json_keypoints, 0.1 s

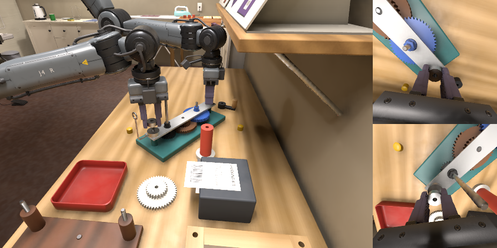R 418 -103 103, 0 0 -100, 95 31 0, 27. L 579 108 79, 0 0 -100, -4 100 0, 27. Base. Camera 560 -580 409, -8 84 -54, 100 9 0
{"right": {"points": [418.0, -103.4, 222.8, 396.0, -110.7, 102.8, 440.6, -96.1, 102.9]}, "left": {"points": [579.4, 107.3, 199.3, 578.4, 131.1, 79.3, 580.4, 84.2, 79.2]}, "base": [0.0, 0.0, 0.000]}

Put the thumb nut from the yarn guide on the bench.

{"right": {"points": [396.8, -102.2, 229.8, 379.4, -109.2, 109.8, 414.9, -95.2, 109.9]}, "left": {"points": [579.2, 107.4, 199.3, 589.1, 134.4, 79.4, 569.6, 80.9, 79.2]}, "base": [0.1, 0.1, 0.000]}
